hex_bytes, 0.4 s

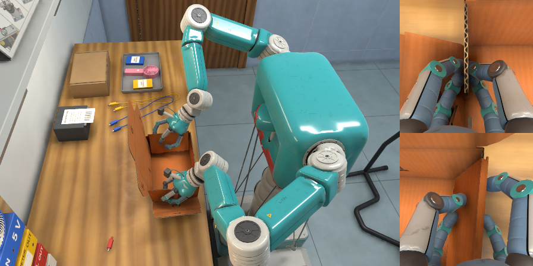R -109 903 754, -62 74 -26, 36 56 75, 30, tips 0 -8 122, 35 0 122, 0 36 122, -24 0 120. L -83 931 540, -69 72 -9, -59 -50 63, 1, tips 0 6 121, 8 0 122, 0 -8 122, -7 0 122. Base. Camera 958, 2 75 66, 100 -3 0

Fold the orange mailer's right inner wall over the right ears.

80F80A7F190770B7F3E108008008008008008008008008008068007EC800800800800800800FFF800800800800800800800800800800800800800800800
